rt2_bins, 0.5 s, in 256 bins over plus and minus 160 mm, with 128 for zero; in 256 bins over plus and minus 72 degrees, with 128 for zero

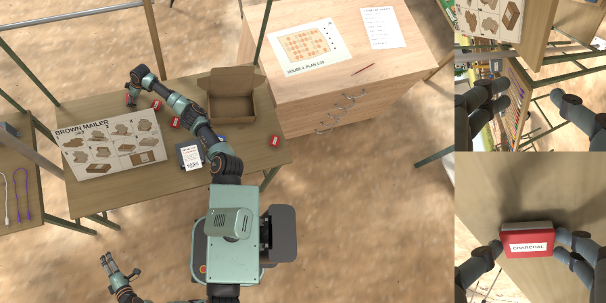R 546 -685 26, 37 4 -93, -10 100 0, 56, tips 0 -39 145, 12 34 147, -12 34 147. L 502 94 184, 54 -69 -49, -25 43 -87, 44, tips 0 31 145, 12 -30 147, -12 -30 146. Base. Camera 132 114 1601, -5 -32 -95, -100 -3 6

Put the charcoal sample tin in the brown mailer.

0 128 127 147 128 128 128 181 128 139 126 128 119 127 128 118 126 128 128 128 128 128 128 167 128 128 128 128 128 128 128 128 128 128 128 128
